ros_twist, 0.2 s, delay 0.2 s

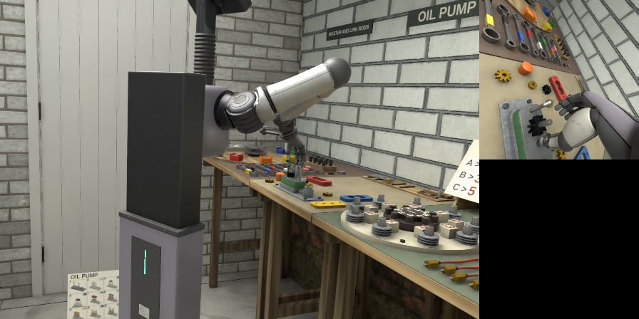R 434 -120 954, 2 -7 -100, 100 -3 3, 46, tips 12 10 105, 18 69 106, 3 68 105, -11 68 102. Base. Camera -904 -886 1203, 78 60 -16, 61 -79 6

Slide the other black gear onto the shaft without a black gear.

twist: {linear: {x: 0.102, y: 0.017, z: 0.021}, angular: {x: -0.01, y: 0.01, z: -0.64}}
gripper: {position: 0.046}
thumb: {thumb_x: 0.000, thumb_y: 0.000, thumb_z: 0.000}
index: {index_x: 0.000, index_y: 0.000, index_z: 0.000}
middle: {middle_x: 0.000, middle_y: 0.000, middle_z: 0.000}
ring: {ring_x: 0.000, ring_y: 0.000, ring_z: 0.000}
cmd_vel: {linear: {x: 0.000, y: 0.000}, angular: {z: 0.00}}
